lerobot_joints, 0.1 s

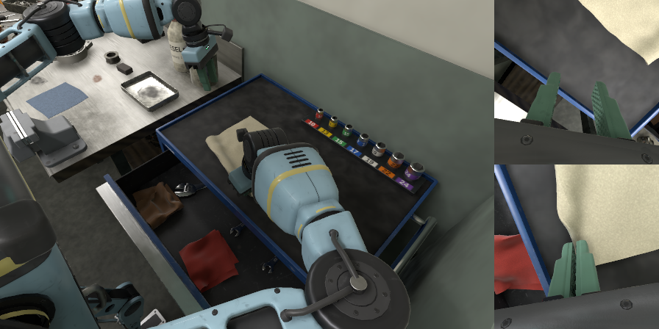R joints 107 33 -105 100 96 -64 -19, 468 -94 164, 2 25 -97, 99 -10 -1, 2. L joints 107 32 -90 68 98 -84 -28, 603 211 264, 9 -18 -98, -90 -44 0, 36. Torso joints 497. Base. Camera 188 -381 761, 44 45 -78, 73 -69 1
{"right_j1.pos": 106.7, "right_j2.pos": 32.8, "right_j3.pos": -104.7, "right_j4.pos": 100.0, "right_j5.pos": 96.4, "right_j6.pos": -63.7, "right_j7.pos": -19.1, "right_grip.pos": 2, "left_j1.pos": 107.2, "left_j2.pos": 32.0, "left_j3.pos": -89.5, "left_j4.pos": 67.9, "left_j5.pos": 97.8, "left_j6.pos": -84.0, "left_j7.pos": -28.1, "left_grip.pos": 32, "t1.pos": 496.7, "forward.pos": 0.0, "left.pos": 0.0, "turn_left.pos": 0.0}

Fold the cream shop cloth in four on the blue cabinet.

{"right_j1.pos": 106.7, "right_j2.pos": 32.8, "right_j3.pos": -104.6, "right_j4.pos": 99.9, "right_j5.pos": 96.4, "right_j6.pos": -63.7, "right_j7.pos": -19.2, "right_grip.pos": 11, "left_j1.pos": 107.2, "left_j2.pos": 32.0, "left_j3.pos": -89.5, "left_j4.pos": 67.9, "left_j5.pos": 97.8, "left_j6.pos": -84.0, "left_j7.pos": -28.1, "left_grip.pos": 32, "t1.pos": 496.7, "forward.pos": -0.1, "left.pos": 0.0, "turn_left.pos": 0.0}
